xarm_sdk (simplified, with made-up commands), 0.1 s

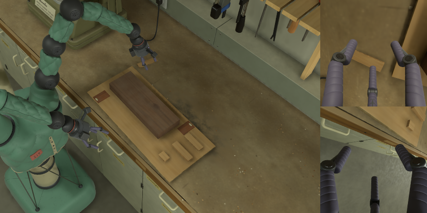R 426 183 114, 37 57 -73, 42 60 68, 83. L 207 685 71, 23 24 -94, 55 -83 -8, 66. Camera 1217 -285 1605, -40 43 -81, 69 72 5
right.set_servo_cartesian([426.1, 183.1, 114.2, 137.0, -0.8, 146.0])
right.set_gripper_position(691)
left.set_servo_cartesian([206.6, 685.2, 70.9, -175.1, -18.8, 31.8])
left.set_gripper_position(548)

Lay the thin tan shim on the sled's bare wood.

right.set_servo_cartesian([438.7, 133.0, 128.4, 141.9, -0.3, 138.7])
left.set_servo_cartesian([170.0, 700.3, 76.7, -169.9, -19.9, 32.4])
left.set_gripper_position(574)
